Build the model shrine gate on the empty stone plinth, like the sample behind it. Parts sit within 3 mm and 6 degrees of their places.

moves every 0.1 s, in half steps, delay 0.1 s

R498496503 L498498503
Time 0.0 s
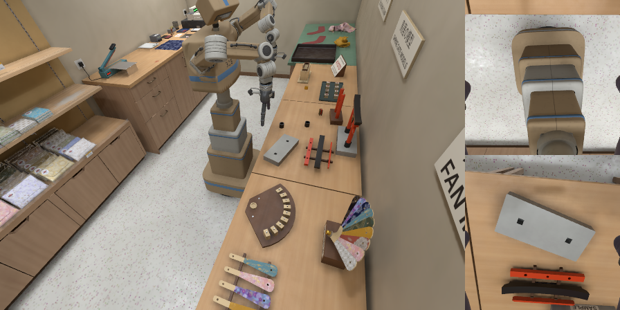C545 R526662486500600500531500595126t500426646i500574647e473575482 L545658590500600500469500405126t500575646i500426647e542571643

B502498498
B507491493
B513483486
B519474479
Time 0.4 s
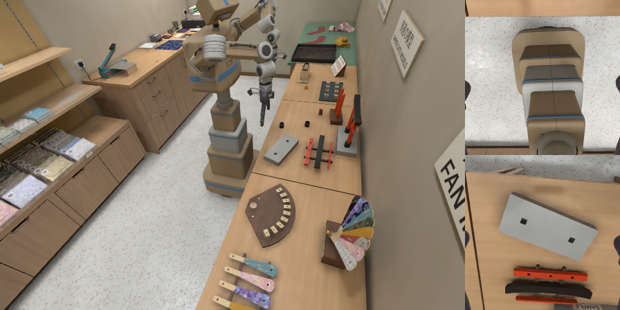C545 R525661484500600500532500595126t500426646i500574647e473575480 L545658588500600500469500405126t500575646i500426647e543571640

B524466473
B529459468
B534454463
B537449459
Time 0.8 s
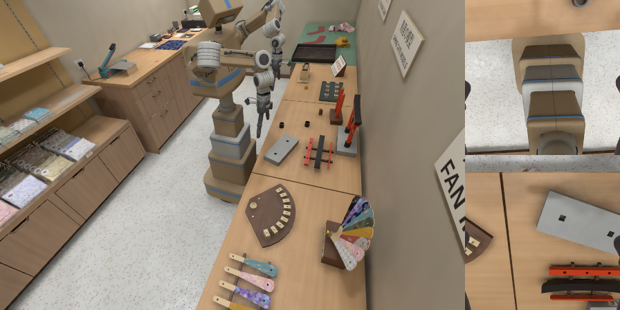C545 R519662459500600500540500592126t500426646i500574647e468575464 L549658560500600500460500408126t500575646i500426647e550571617

B539446457
B539445456
B539444456
B537447458
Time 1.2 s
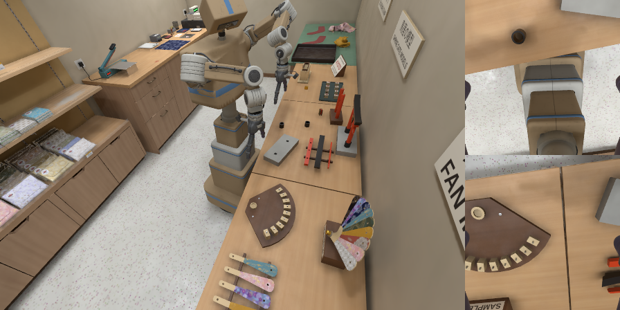C545 R507662424500600500552500586126t500426646i500574647e457575437 L550658521500600500449500414126t500575646i500426647e558571579

B535451460
B533455464
B529460468
B523468474
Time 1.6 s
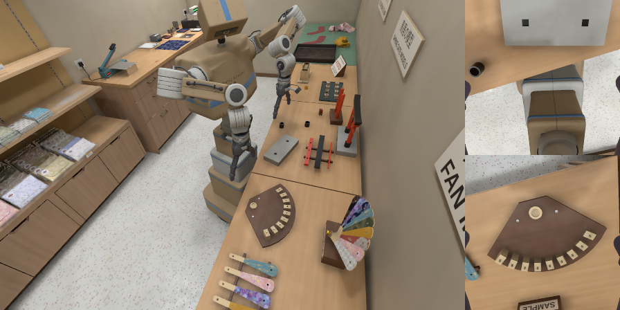C545 R494662399500600500560500580126t500426646i500574647e444575413 L547658491500600500440500420126t500575646i500426647e561571542

B518476481
B512484488
B505493494
hold
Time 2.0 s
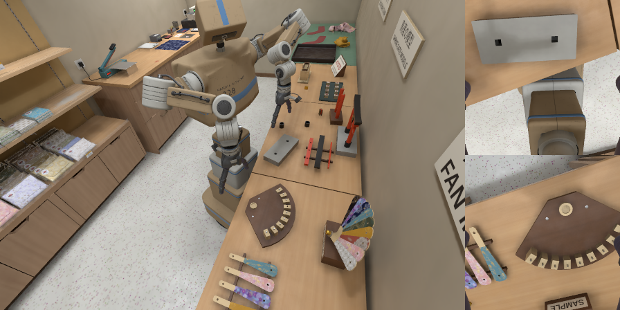C545 R485662383500600500565500576126t500426646i500574647e436575401 L544658472500600500435500424126t500575646i500426647e562571523

hold
hold
hold
hold
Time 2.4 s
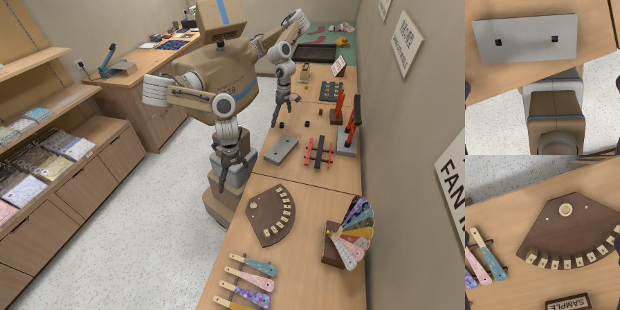C545 R485661384500600500565500576126t500426646i500574647e436575401 L544658472500600500435500424126t500575646i500426647e561571522

hold
hold
R500496504 L511508518t500496500i500505500
L524520535t500488500i500512500
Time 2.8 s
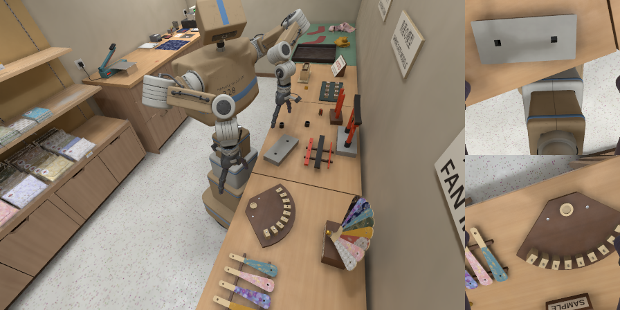C545 R485662384500600500565500576126t500426646i500574647e436575401 L544659472500600500435500424126t500575646i500426647e561571522

L543534554500502500500t500488500i500512500
L556546571t500490500i500511500
L565556583500504500500t500493500i500511500
L568558587500506500500t500494500i500511500
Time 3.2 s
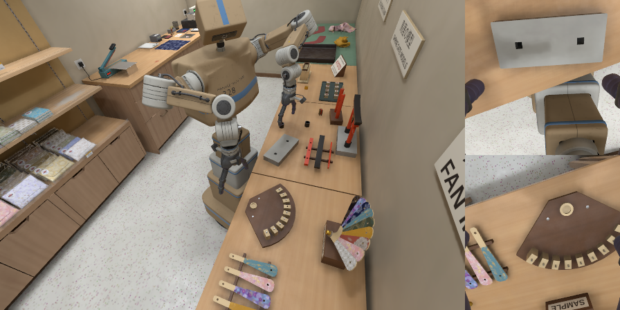C545 R485662384500600500565500576126t500426646i500574647e436575401 L554667484500600500434500425105t500561646i500440647e572574529

L569558588500506500500t500495500i500511500
L567556584500506500500t500494500i500511500
L567556584500506500500t500493500i500511500
L567556584501506498500t500492500i500511500e538532570
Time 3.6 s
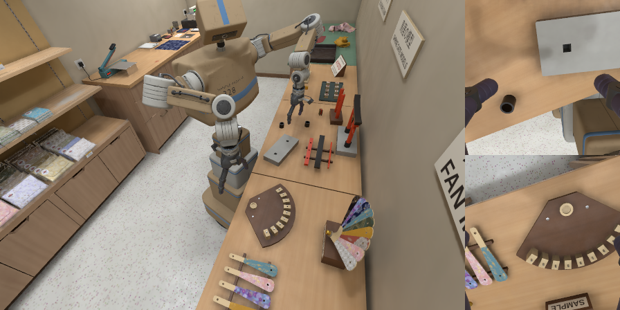C545 R485662384500600500565500576126t500426646i500574647e436575401 L569681502499600500431499428084t500554646i500453647e585582545

L568558587501506498500t500492500i500505500e537546576
L569558585t500492500i500505500e535558587
L569558585500504500500t500492500e528572592
L565556583500506500500t500497500i500501500e516568588
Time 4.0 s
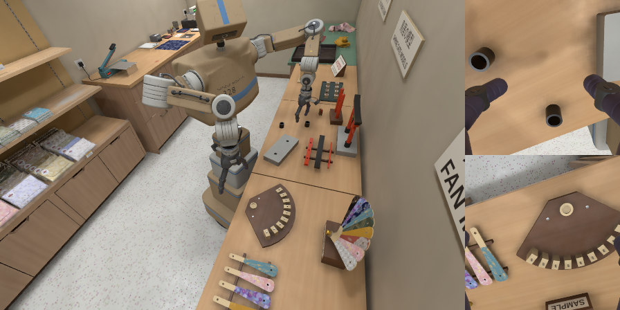C545 R485662384500600500565500576126t500426646i500574647e436575401 L584694521499600500428499431067t500544646i500461647e594592562

L558550575t500494499i500514498e507550573
L547540562499502497500t500497500i500501500e499544557
L533528542499502497500t500490499i500513498e499532541
L521518528t500499500i500494500
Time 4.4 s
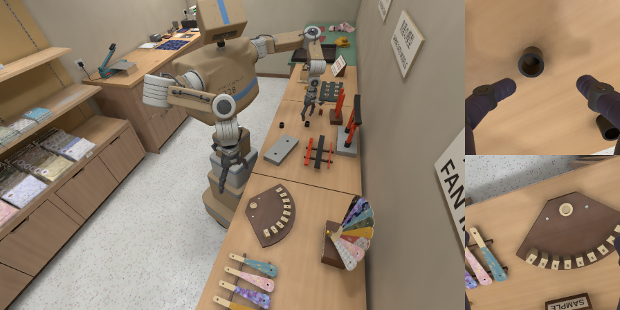C545 R485662384500600500565500576126t500426646i500574647e436575401 L596705536499600500426499433054t500538646i500468646e596604580

L508506514t500501500i500495500
hold
hold
hold
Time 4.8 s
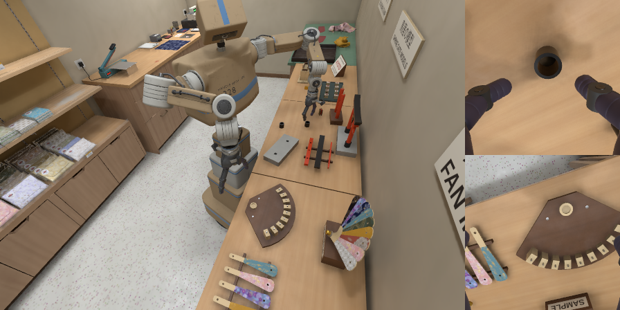C545 R485661384500600500565500576126t500426646i500574647e436575401 L599706538500600500426500433057t500537646i500464646e595606583

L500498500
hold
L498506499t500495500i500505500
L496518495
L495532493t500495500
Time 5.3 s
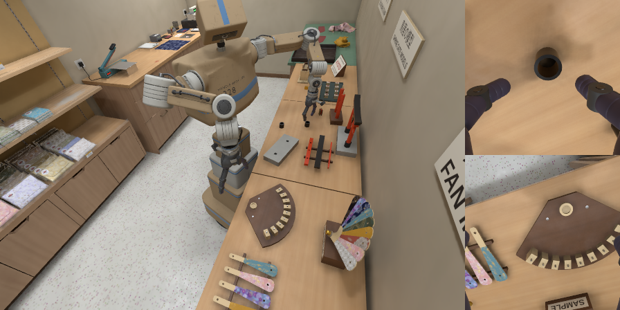C545 R485662384500600500565500576126t500426646i500574647e436575401 L599707538500600500426500433057t500537646i500464646e595607583

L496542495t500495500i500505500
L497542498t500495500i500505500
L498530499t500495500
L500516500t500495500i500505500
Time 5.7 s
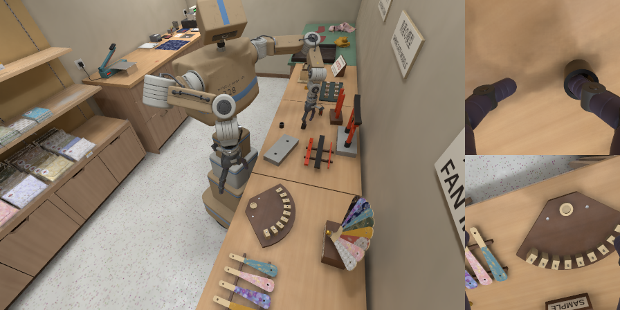C545 R485662384500600500565500576126t500426646i500574647e436575401 L598715537500600500426500433046t500531646i500469646e596612579

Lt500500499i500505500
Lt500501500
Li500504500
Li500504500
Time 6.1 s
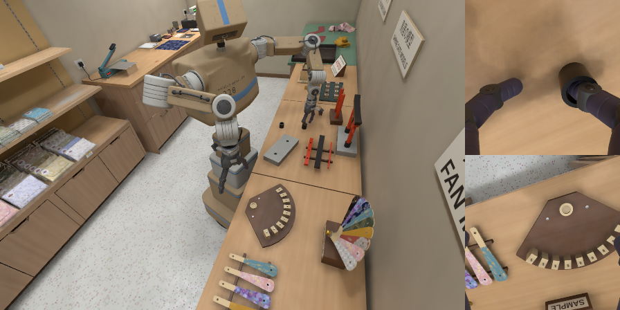C545 R485662384500600500565500576126t500426646i500574647e436575401 L598718536500600500426500433037t500528646i500475646e596613578

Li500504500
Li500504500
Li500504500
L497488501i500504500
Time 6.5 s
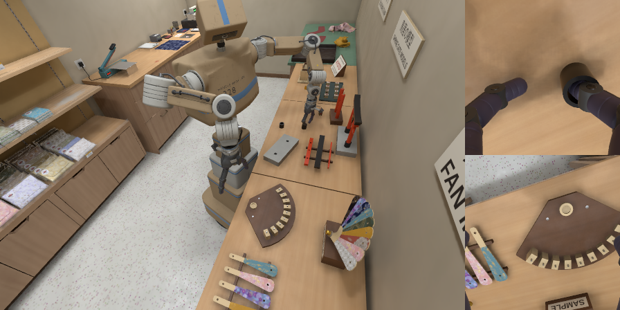C545 R485662384500600500565500576126t500426646i500574647e436575401 L598718536500600500426500433034t500529646i500479646e596613579

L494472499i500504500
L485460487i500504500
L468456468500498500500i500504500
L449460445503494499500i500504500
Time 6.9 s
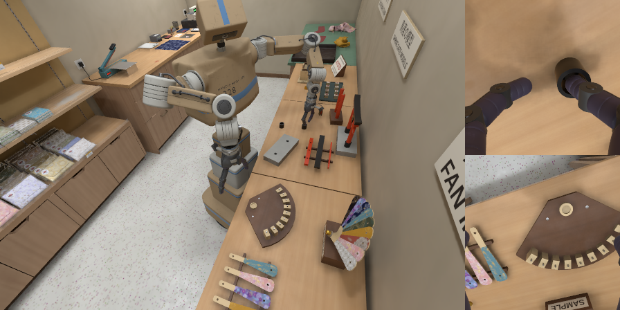C545 R485662384500600500565500576126t500426646i500574647e436575401 L597714535500600499426500433029t500529646i500483646e596611579

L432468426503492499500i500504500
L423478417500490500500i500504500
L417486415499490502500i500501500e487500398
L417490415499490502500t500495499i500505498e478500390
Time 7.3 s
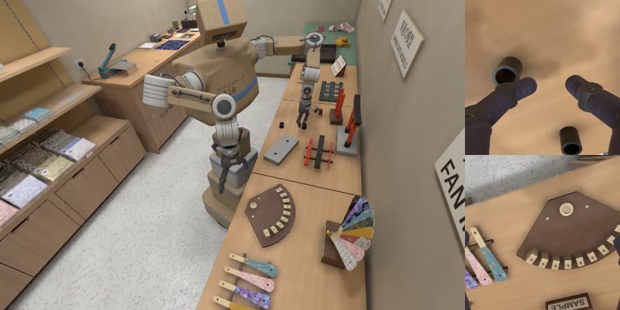C545 R485662384500600500565500576126t500426646i500574647e436575401 L584707520501600500430501429025t500529646i500488646e596609564

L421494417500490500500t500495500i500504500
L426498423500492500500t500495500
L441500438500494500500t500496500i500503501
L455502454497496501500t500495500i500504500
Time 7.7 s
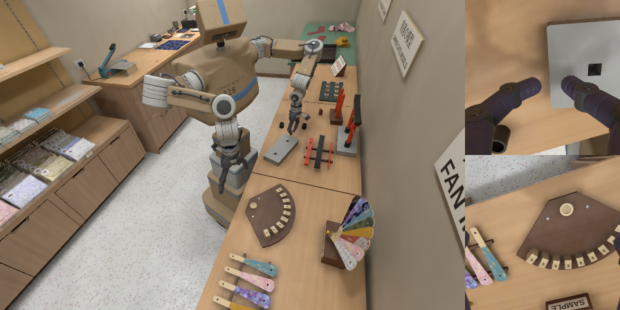C545 R485662384500600500565500576126t500426646i500574647e436575401 L567706502500600501435501424016t500524646i500492646e589610542

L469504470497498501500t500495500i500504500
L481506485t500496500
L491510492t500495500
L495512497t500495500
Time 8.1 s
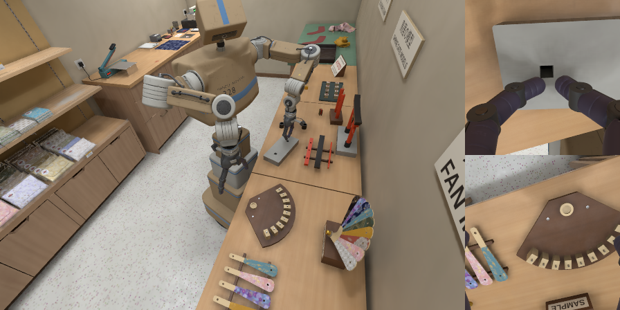C545 R485662384500600500565500576126t500426646i500574647e436575401 L559707494500600500436500423008t500519646i500495646e584612533

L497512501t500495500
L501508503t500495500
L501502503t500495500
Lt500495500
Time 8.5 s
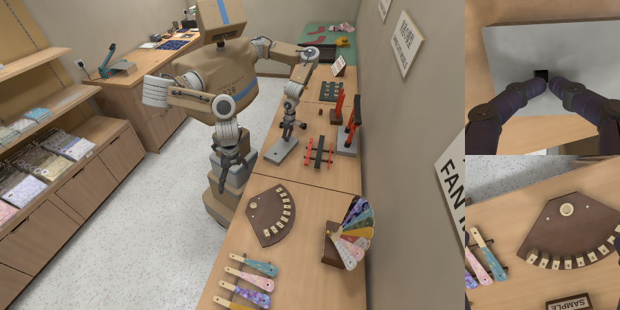C545 R485662384500600500565500576126t500426646i500574647e436575401 L558710493500600500436500423001t500514646i500496646e584614532

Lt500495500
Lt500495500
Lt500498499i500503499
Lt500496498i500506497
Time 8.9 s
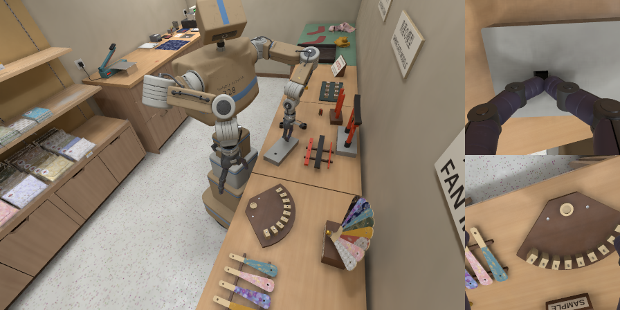C545 R485662384500600500565500576126t500426646i500574647e436575401 L558710493500600500436500423000t500508647i500494647e584614532

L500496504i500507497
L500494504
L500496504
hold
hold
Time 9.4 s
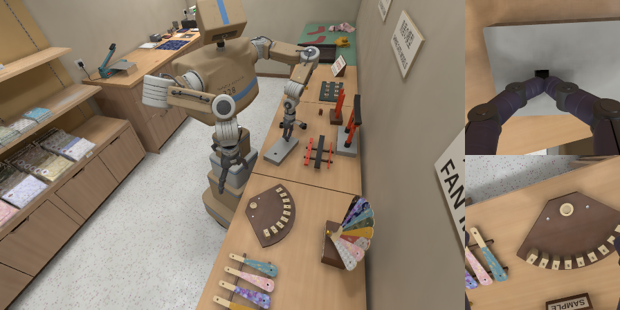C545 R485662384500600500565500576126t500426646i500574647e436575401 L559710493500600500436500423000t500508646i500495646e584614532

L501490519502500501500t500497499i500505498
L502482540502502504500t500505500i500496500
L503482571507506511500t500520501i500479501
L504486597515510518500t500526500i500468500
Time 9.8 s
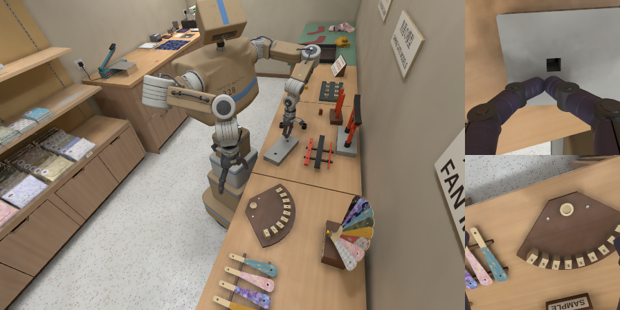C545 R485662384500600500565500576126t500426646i500574647e436575401 L559708497499600501436500423000t500509646i500495647e586613535

L506490614520512521500t500525500i500470500
L506494619522514522500t500514499i500482499
L503496608520514521500
L503498592516510516500
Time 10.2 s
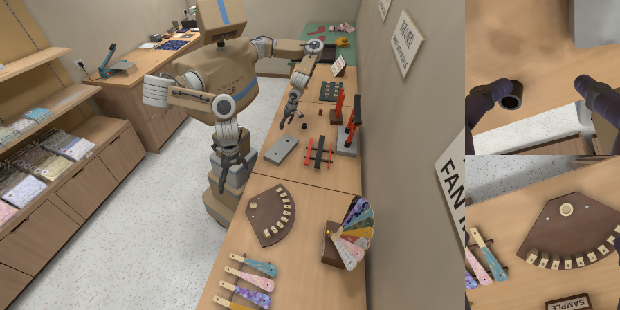C545 R485662384500600500565500576126t500426646i500574647e436575401 L560706523484597516428500430057t500538646i500464647e593612550

L503498564509504508500i500499500
L500498544505502503500
L500498521
L500498507
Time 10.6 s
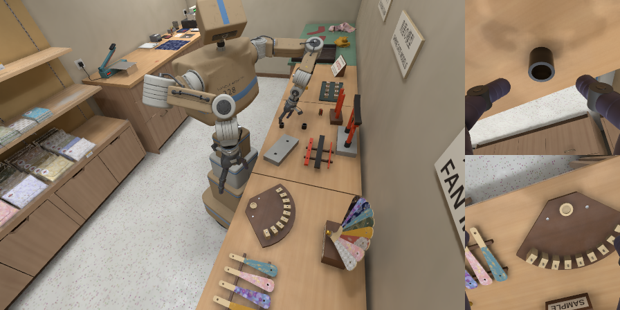C545 R485662384500600500565500576126t500426646i500574647e436575401 L560706536479595522426500433059t500538646i500463647e595612560

hold
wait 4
L497500501
hold
hold
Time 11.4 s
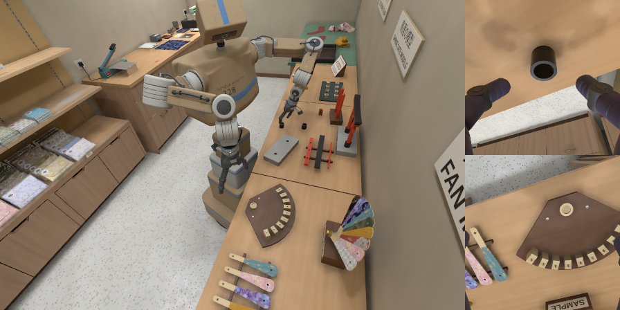C545 R485662384500600500565500576126t500426646i500574647e436575401 L560706536479595523426500433059t500538646i500463647e595612560

hold
L498502503t500495500i500505500
L497508505
L494514506t500495500i500505500
L493520508t500498500i500502500e498512492
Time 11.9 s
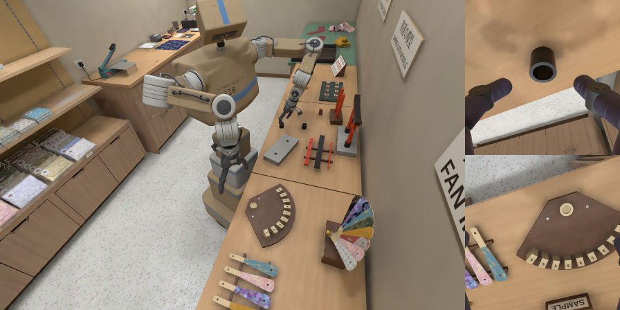C545 R485662384500600500565500576126t500426646i500574647e436575401 L560707536479595523426500433055t500536646i500465647e595613560

L492526509t500493499i500510498e497512489
L492526509500502500500t500496499i500505499e497518494
L493522508t500490498i500514497e498518496
L493520508500500500500t500502501i500497501
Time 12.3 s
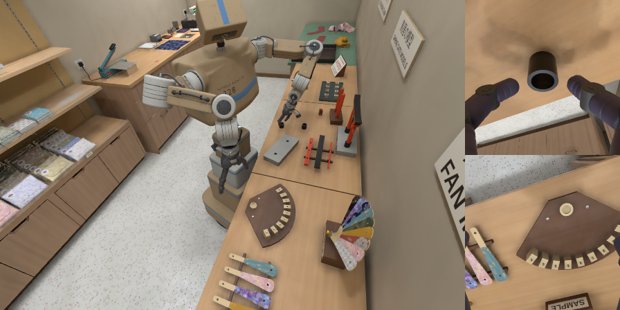C545 R485662384500600500565500576126t500426646i500574647e436575401 L559712537479595523426500433043t500530646i500471646e594616559

L496516507t500503501
L497512505
L497508505
L498506503
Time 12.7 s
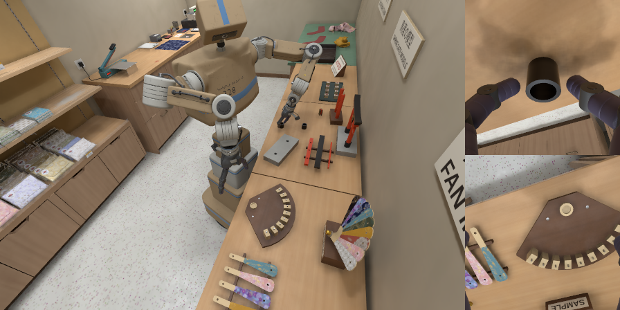C545 R485662384500600500565500576126t500426646i500574647e436575401 L558717538479595524426500433043t500530646i500471646e594619558

L498502503
hold
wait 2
Lt500495500i500505500
hold
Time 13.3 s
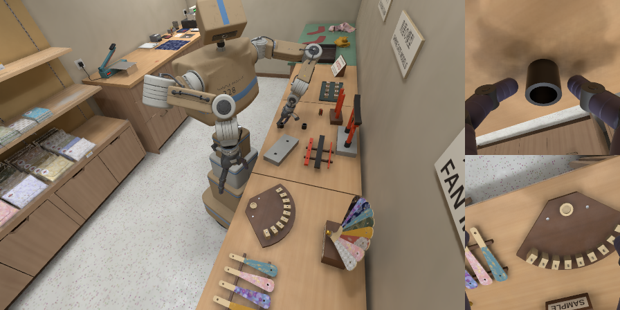C545 R485662384500600500565500576126t500426646i500574647e436575401 L558718538479595523426500433044t500531646i500470646e594620558

Lt500495500
Lt500495500i500505500
Lt500495500i500505500
Lt500495500
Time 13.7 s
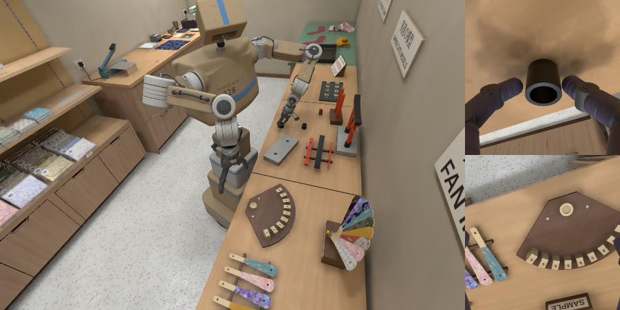C545 R485662384500600500565500576126t500426646i500574647e436575401 L558718538479595523426500433033t500525646i500475646e594620558

Lt500495500i500505500
Lt500497499i500504499
Lt500492497i500513496
Lt500487495i500521492
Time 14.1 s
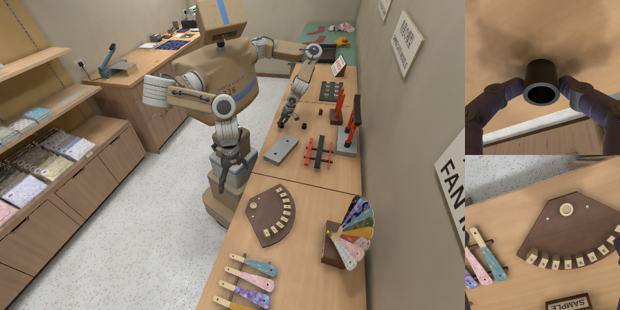C545 R485662384500600500565500576126t500426646i500574647e436575401 L558718538479595523426500433027t500521646i500478647e594620558

L497490501t500486494i500523491
L497472498500498500500t500485494i500523491
L494458483500492500500
L489454459500480500500
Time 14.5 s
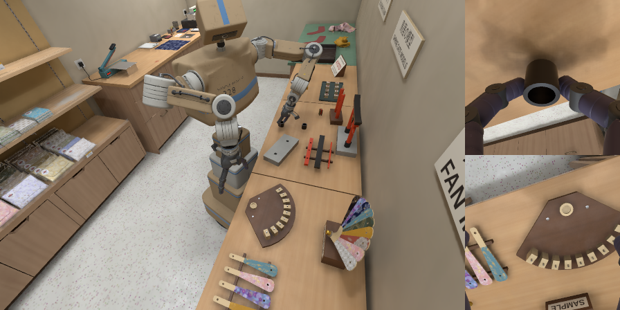C545 R485662384500600500565500576126t500426646i500574647e436575401 L557714537479595523427500432024t500520645i500479646e594618559

L484458440500464500500
L481466429500448500500
L477476427500440500500
L477480427500438500500
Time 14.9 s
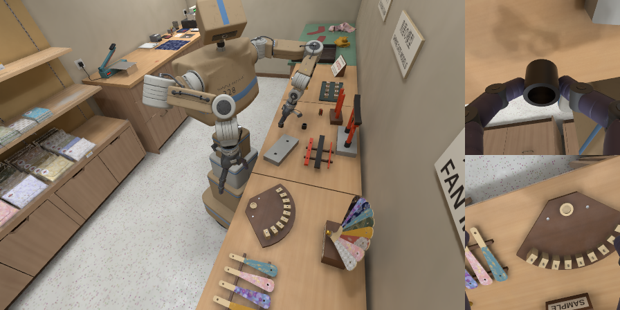C545 R485662384500600500565500576126t500426646i500574647e436575401 L554707526474595517446500416024t500520645i500479646e594614555

L477484427500438500500
L478486425499436502500
L478488425497436501500
L477488424498434499500
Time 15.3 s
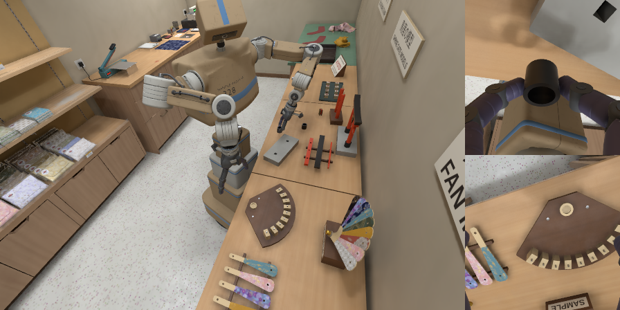C545 R485662384500600500565500576126t500426646i500574647e436575401 L549704509469595504489501401024t500520645i500479646e592616550

L476490426500436500500
L477492427500438500500e484506463
L477494427498438499500
L477496424498436499500
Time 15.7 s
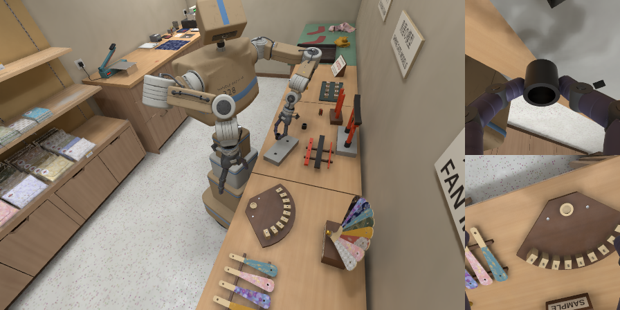C545 R485662384500600500565500576126t500426646i500574647e436575401 L544702489472595488542501409024t500520645i500479646e589618543

L478502430498442499500
L479508432498454499500
L483514446498468499500
L489518464498482499500
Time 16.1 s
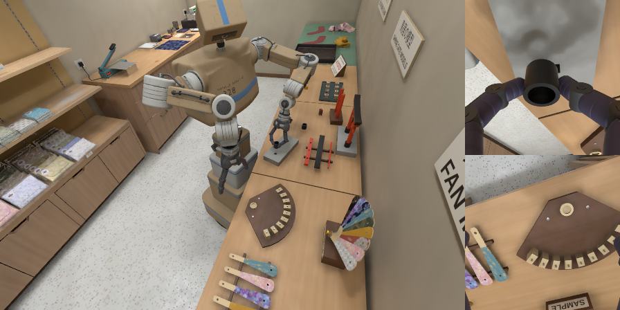C545 R485662384500600500565500576126t500426646i500574647e436575401 L540703475478595478571501430024t500520645i500479646e583622533

L494520483499492502500
L497520494
L499516502498500499500
L500512504
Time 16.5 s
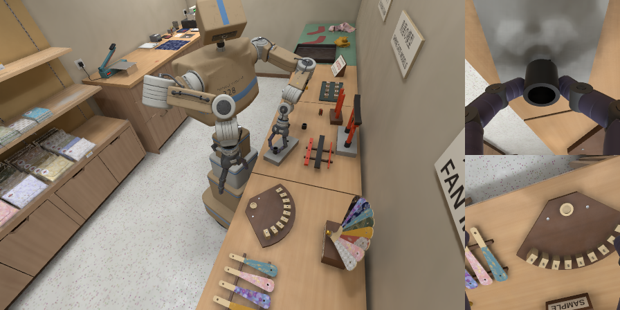C545 R485662384500600500565500576126t500426646i500574647e436575401 L538708469480595477577501437024t500520645i500479646e579625529

L498508503
hold
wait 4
L502496504
hold
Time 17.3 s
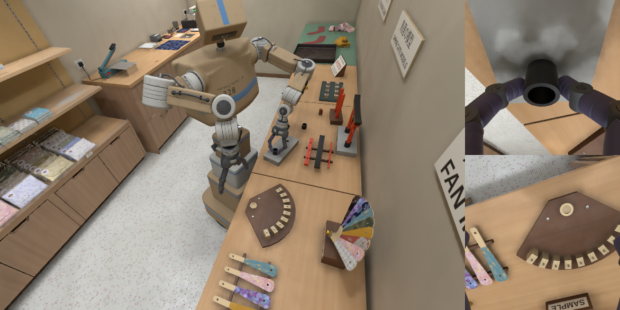C545 R485662384500600500565500576126t500426646i500574647e436575401 L538710469480595476577500436024t500520645i500479646e579627529

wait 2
L498498503t500493498i500512496
Lt500499500i500501500
Lt500502500i500498500
Lt500504500i500496500
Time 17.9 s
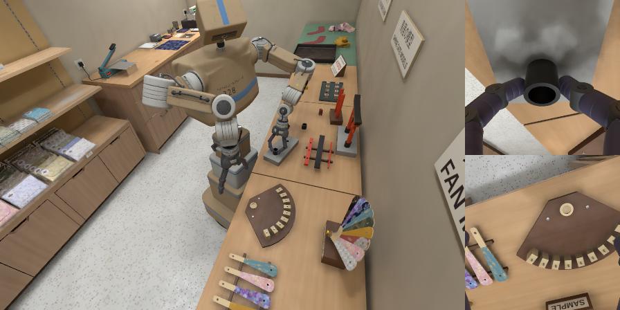C545 R485662384500600500565500576126t500426646i500574647e436575401 L538710469480595476577500436026t500521646i500479646e579627529

Lt500511500i500490500
Lt500517500i500484500
Lt500513500i500487500
Li500492500
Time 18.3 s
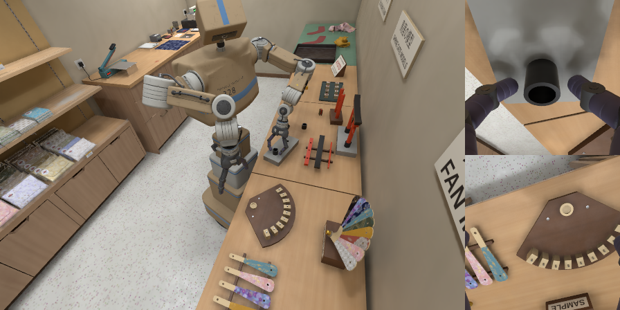C545 R485662384500600500565500576126t500426646i500574647e436575401 L538710469480595476577500436050t500534646i500467647e579627529

hold
hold
L503490506
L509476512
L521470528500496500500
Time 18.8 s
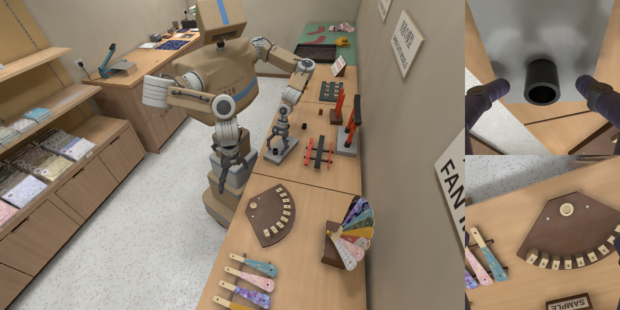C545 R485662384500600500565500576126t500426646i500574647e436575401 L538710469480595476577500436059t500538646i500463647e579626529

L538476550503490499500
L558484572506480497500
L574490588511464493500
L580496597514454492500e535482568
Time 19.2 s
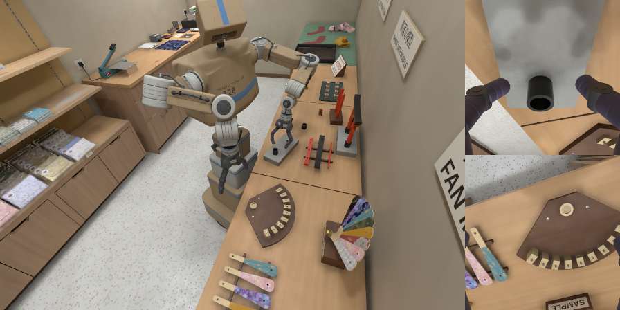C545 R485662384500600500565500576126t500426646i500574647e436575401 L546705479483596477582500443059t500538646i500463647e586623538

L582500598517450494500
L585500602519450495500
L586500600519450495500e520468562
L586502603520448498500e516468565
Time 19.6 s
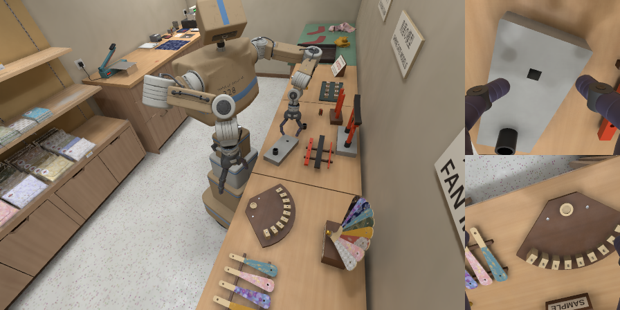C545 R485662384500600500565500576126t500426646i500574647e436575401 L565705499495599484597501475059t500538646i500463647e593620554

L584502599519450499500e512474567
L578502593516456500500e507476560
L569500581512468500500e503478550
L552498562509482501500
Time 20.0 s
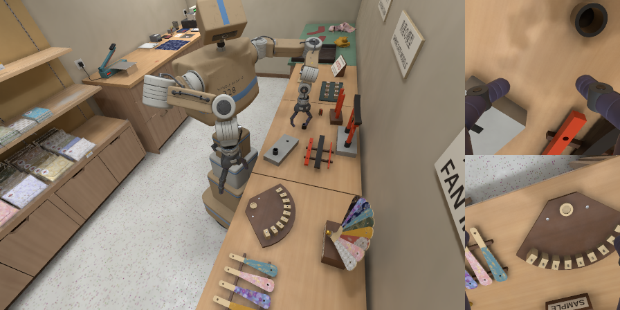C545 R485662384500600500565500576126t500426646i500574647e436575401 L583706521500600496599501512059t500538646i500463647e596614570

L537498544504492500500
L520500525
L507498511501498498500
hold
